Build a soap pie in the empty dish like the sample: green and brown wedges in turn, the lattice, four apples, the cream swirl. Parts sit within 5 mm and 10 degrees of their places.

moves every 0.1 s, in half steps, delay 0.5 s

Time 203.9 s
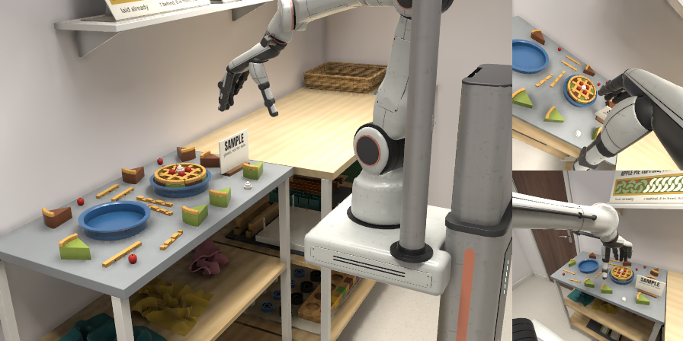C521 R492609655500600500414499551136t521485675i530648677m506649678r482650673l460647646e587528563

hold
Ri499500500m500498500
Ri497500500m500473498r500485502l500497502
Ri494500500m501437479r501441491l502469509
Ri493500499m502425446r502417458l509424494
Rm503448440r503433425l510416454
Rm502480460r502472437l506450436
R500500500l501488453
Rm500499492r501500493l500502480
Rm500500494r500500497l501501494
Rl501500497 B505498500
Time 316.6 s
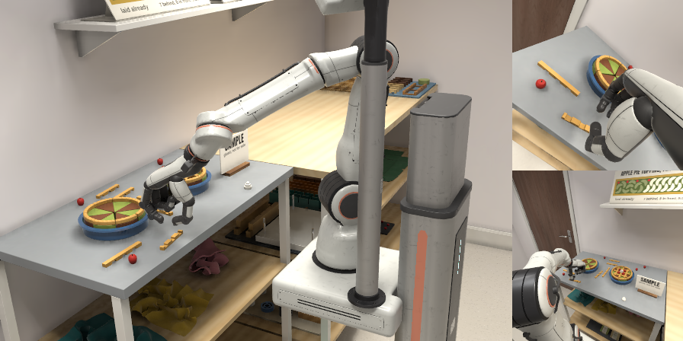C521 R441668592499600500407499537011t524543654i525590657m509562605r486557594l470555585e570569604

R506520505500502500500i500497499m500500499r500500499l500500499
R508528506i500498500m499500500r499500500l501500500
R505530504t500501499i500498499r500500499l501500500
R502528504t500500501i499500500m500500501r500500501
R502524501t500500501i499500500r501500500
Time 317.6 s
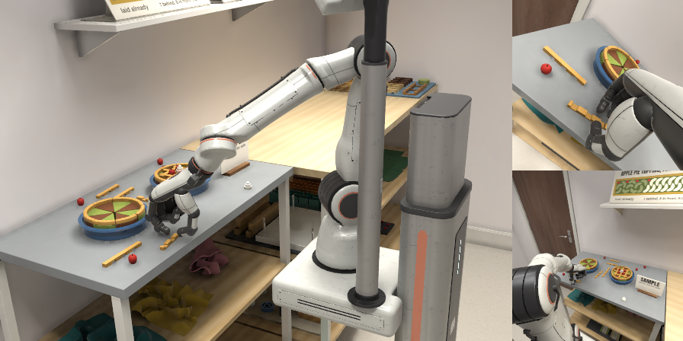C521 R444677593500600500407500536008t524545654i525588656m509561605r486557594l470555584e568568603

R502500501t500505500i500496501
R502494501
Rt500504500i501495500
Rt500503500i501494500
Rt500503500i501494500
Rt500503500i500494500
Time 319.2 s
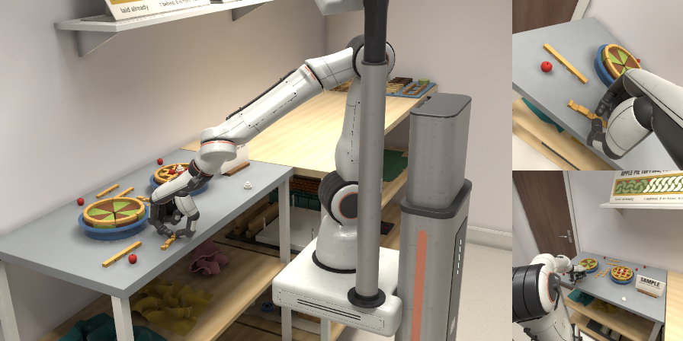C521 R444677593500600500407500536000t524551654i526579656m509561601r486557590l470556581e568568603

R426458545498508493500m500501497r500501497l500501497
R423470545497508495500
R426482545497510495500m500502498r499502498l500501499
R438498540498508496500
R450506531500506497500
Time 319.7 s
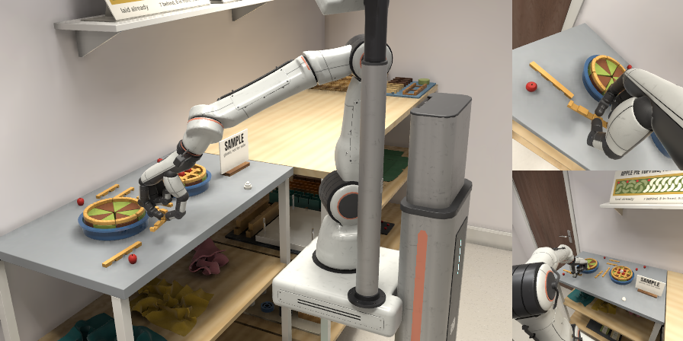C521 R436665597503600499408503539000t524551654i526579657m509561594r486558584l470558575e564568602

R465510523500504500500m500501499r500502499
R477510515500504500500
R491504508
hold
hold
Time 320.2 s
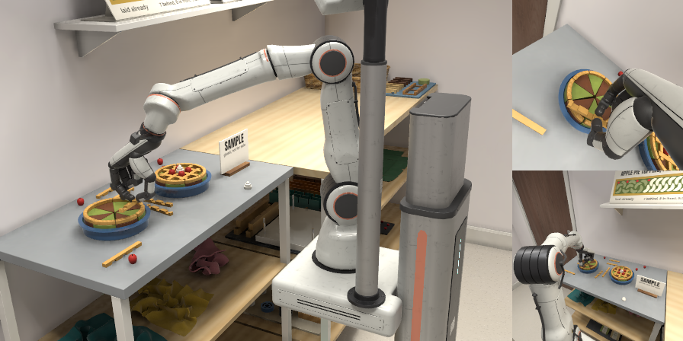C521 R417658609510599495412511546000t524551654i526579657m509563590r486560580l469559572e543568601

hold
R504506501500502503500
R504514501499506504500
R503516503497506503500
R503514503497504503500
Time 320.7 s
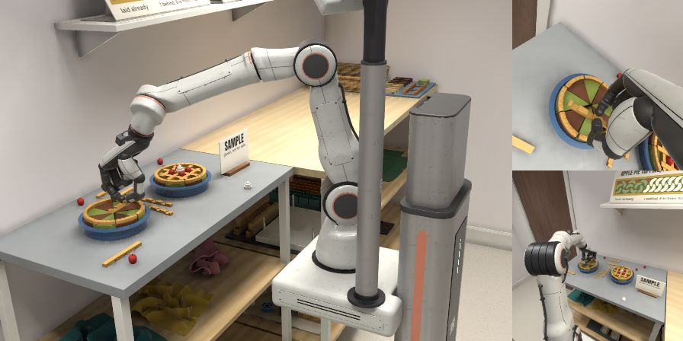C521 R411660612511599494413512548000t524551654i526579657m509564589r486561579l469559572e535569601

R503514503
R504512501
R502508501
R502506501
hold
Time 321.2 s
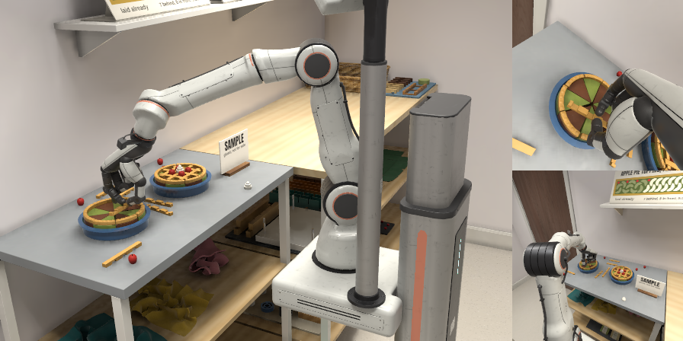C521 R411663612509599493415511551000t524551654i526579657m509564589r486561579l469559572e536569601

hold
hold
Rt501504499i501496498
Rt500501500i500499500
Rt500499500i500501500
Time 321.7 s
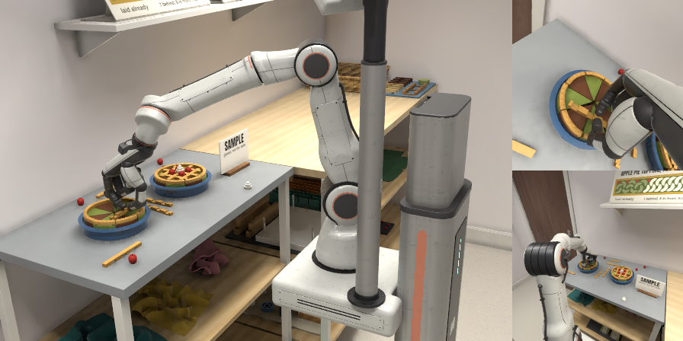C521 R411666612508599493415511551000t524551654i526579657m509564589r486561579l469559572e536569601

Rt500498500i500502500
Rt500497499i500503499
Rt500496500i499506500m500499503r500499502l500499502
Rt500498500m500499508
Rm500499508r500497508l501497507
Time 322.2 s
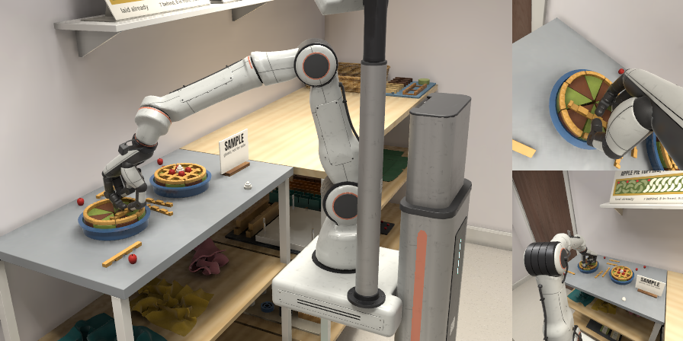C521 R411666612508599493415511551000t524551655i526579657m509564589r486561579l469559572e536569601

Rt500501500m499500509r500498505l501499504
Rm500500503r500496506l501498507
Rm500500503r500498505l501499506
Ri500499499m500500503
Rr500500503
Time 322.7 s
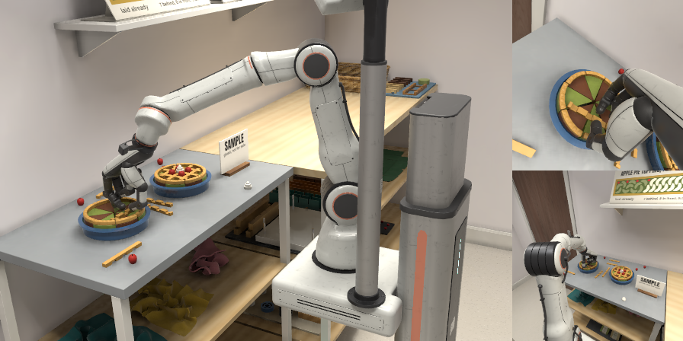C521 R411666612508599493415511551006t524547654i525586657m509563594r486560582l468558574e536569601

R503496500t500494500i499505499m500500503r500501502
R503492500t500488501i499511500m500500503r500501502
R502488501t499484503i498515502l500500501
R502484501t496484511i497516512
R502482501t497486517i498516521
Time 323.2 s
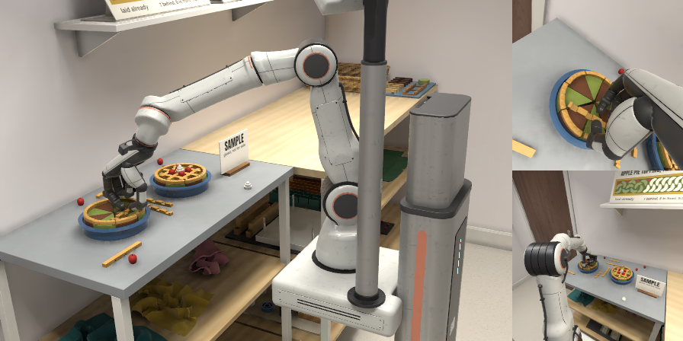C521 R411666612508599493415511551005t524548654i525586657m509562602r486556591l470556584e536569601

R502478501t502484517i499514516
R506478502t500481510i500513507
R505480504t500484504i500526502
R505472509500502500500t501487500i500522500
R510470513t502490500i500511500
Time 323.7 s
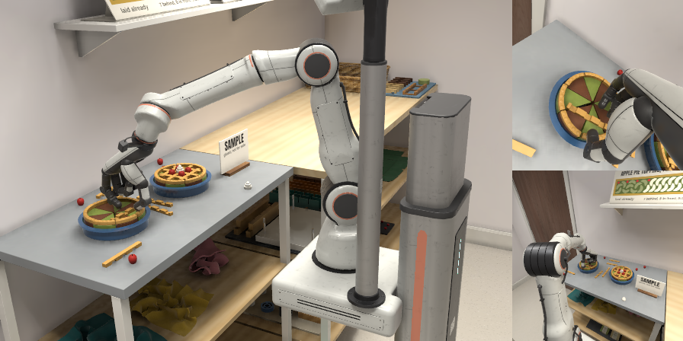C521 R411664612508599493415510551034t522529663i522606666m509562605r486557593l469556585e536569601

R515472520502502501500t499494500i500501500
R518478528503504503500i500498500
R521484534503504503500
R525492536503504503500
R525500536505504504500
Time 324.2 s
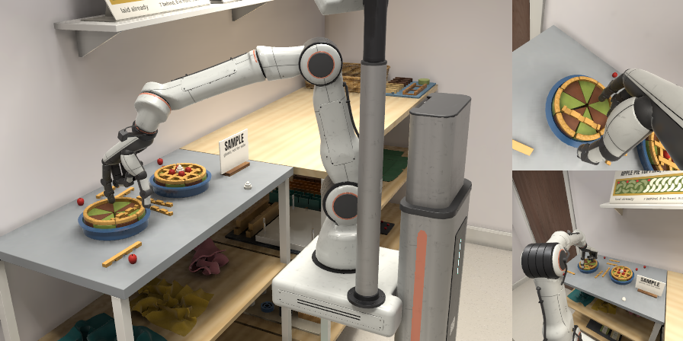C521 R412657614508599493415510552074t523503677i522636678m509562605r486557593l469556585e538569601

R525510536505506504500
R523516532503506503500
R520522529503504503500
R517522527503502503500
R516520524503502503500
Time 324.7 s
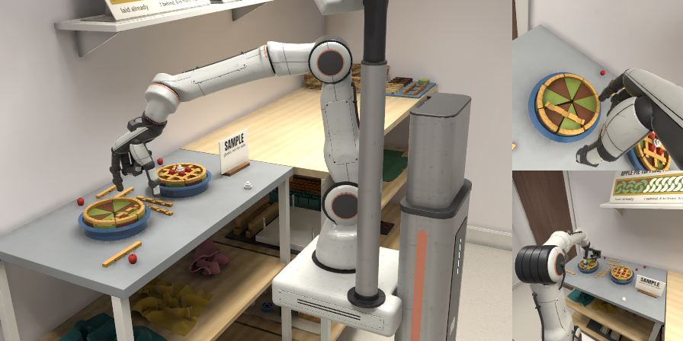C521 R417653622505600495417507555078t522499677i522634678m509562605r486557593l469556585e544568601

R516518521503504503500
R515516520
R512516517502502501500
R511514515502502501500
R510510513502502501500
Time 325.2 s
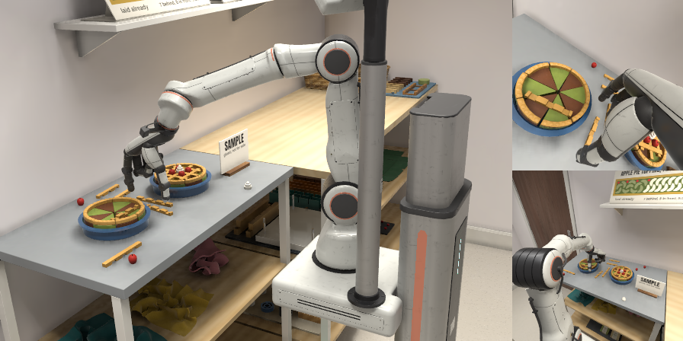C521 R422659630502600498419503558078t522499677i522634678m509562605r486557593l469556585e549567601

R508508512502502501500
R506508508
R505504507502500501500
R505502504
R503500503
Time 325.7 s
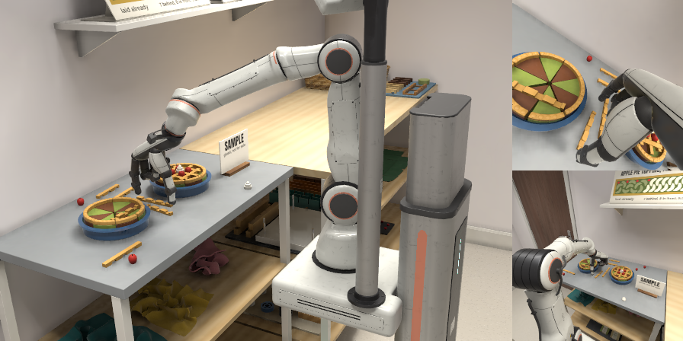C521 R425663635500600499420501560078t522499677i522634678m509562605r486557593l469556585e550567601

hold
hold
hold
R504510495
R505520491
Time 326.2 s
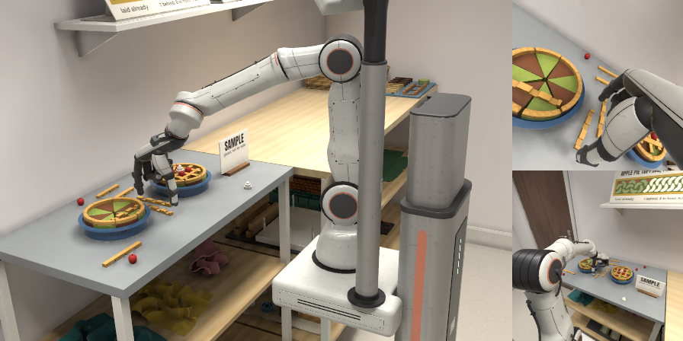C521 R426665637500600500420500561078t522499677i522634678m509562605r486557593l469556585e551567601

R506526492
R503524497
R503520500500502500500
R503516500
hold
hold
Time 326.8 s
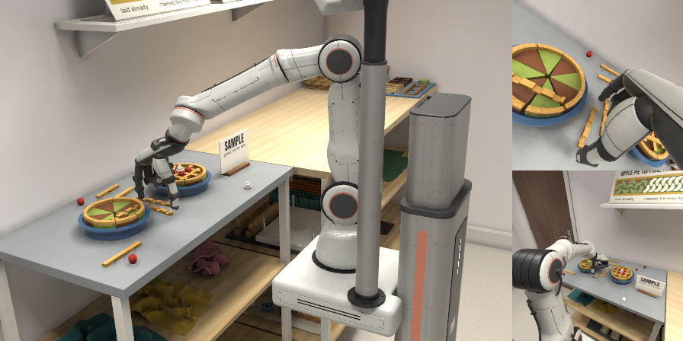C521 R426668635500600500420500561078t522499677i522634678m509562605r486557593l469556585e551567601

R502498501
hold
Rt500502500i500496500
Rt500504500i500494500
Ri500494500
